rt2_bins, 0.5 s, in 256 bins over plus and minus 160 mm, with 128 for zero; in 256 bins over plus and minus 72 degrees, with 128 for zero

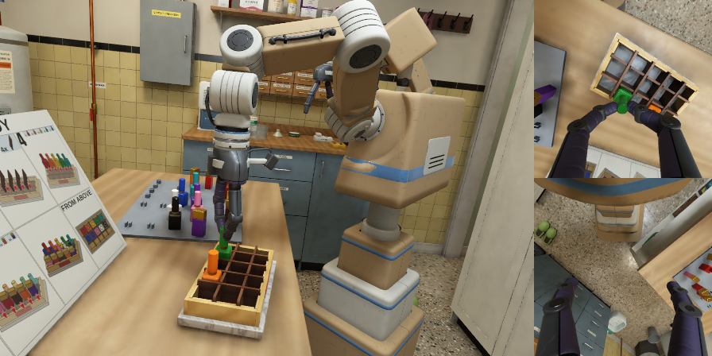R 279 50 1140, 0 0 -100, 0 100 0, 126, tips 0 -74 146, 0 74 147. L 4 691 961, -1 0 -100, -93 36 1, 10, tips 0 12 146, 0 -14 146. Base. Camera -418 1071 1223, 64 -72 -27, -73 -68 10

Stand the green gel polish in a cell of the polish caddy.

0 128 128 128 128 128 128 0 128 128 128 128 128 128 128 128 120 128 128 128 255 128 128 128 128 128 128 128 128 128
